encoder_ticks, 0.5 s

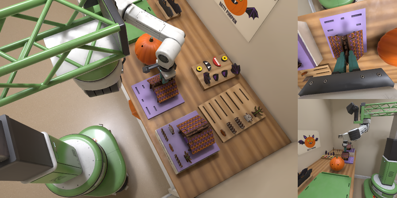R joints -78 79 108 132 -70 -85 -58, 595 56 162, 0 0 -100, -1 100 0, 14. Torso joints 571. Base. Camera 331 -334 1076, 16 33 -93, 90 -43 0
1164,2946,3272,3551,1252,1083,1391,14,571,0,0,2048

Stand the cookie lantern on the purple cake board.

1168,2964,3235,3567,1214,1065,1381,15,571,0,0,2048
